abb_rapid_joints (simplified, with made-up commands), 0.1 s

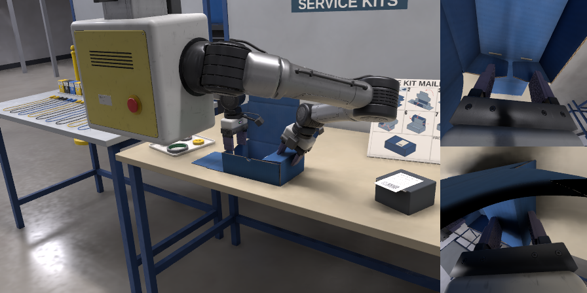R joints 69 40 -99 100 87 -46 54, 485 -107 881, 0 49 -87, 0 -87 -49, 51. L joints 78 30 -107 100 76 -70 -15, 480 114 887, -1 0 -100, -100 -1 1, 65. Torso joints 398. Base. Camera -694 -838 1416, 71 62 -33, 64 -77 -7
T_ROB_R: MoveAbsJ [69.4,40.4,-98.7,99.8,87.4,-46.2,54.3], v10, fine, tool0;
T_ROB_R: g_MoveTo 50.6;
T_ROB_L: MoveAbsJ [78.2,30.3,-106.6,100.4,75.8,-70.4,-15.4], v10, fine, tool0;
T_ROB_L: g_MoveTo 64.8;
Set_torso [398.2];
Set_base [0.0,0.0,0.0];

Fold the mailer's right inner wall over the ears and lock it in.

T_ROB_R: MoveAbsJ [73.2,37.4,-102.7,100.3,81.7,-51.8,62.4], v200, fine, tool0;
T_ROB_R: g_MoveTo 49.0;
T_ROB_L: MoveAbsJ [77.4,30.2,-106.9,99.6,75.8,-69.6,-16.1], v50, fine, tool0;
T_ROB_L: g_MoveTo 66.1;
Set_torso [396.9];
